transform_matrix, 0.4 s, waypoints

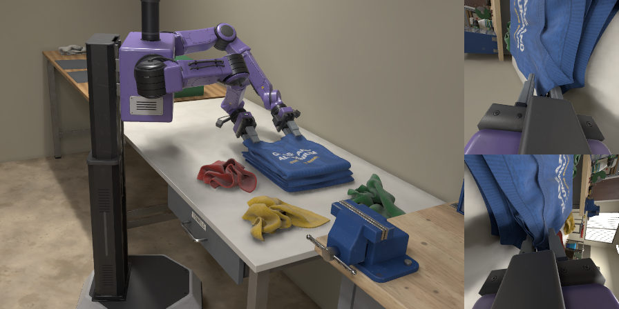R 428 -6 866, 34 -80 -49, 20 -45 87, 30. L 600 72 865, 35 -80 -49, -20 45 -87, 29. Base. Camera 168 -1815 1546, 9 92 -37, 100 -8 5
right matrix: 0.918 0.200 0.343 0.428 0.397 -0.447 -0.802 -0.006 -0.007 0.872 -0.489 0.866; gripper: 0.030
left matrix: -0.916 -0.197 0.350 0.600 -0.402 0.450 -0.798 0.072 0.000 -0.871 -0.491 0.865; gripper: 0.029
base: 0.000 0.000 0.000

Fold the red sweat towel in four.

right matrix: 0.918 0.241 0.314 0.413 0.396 -0.551 -0.735 0.028 -0.004 0.799 -0.601 0.879
left matrix: -0.914 -0.247 0.322 0.586 -0.405 0.551 -0.730 0.106 0.003 -0.797 -0.604 0.879
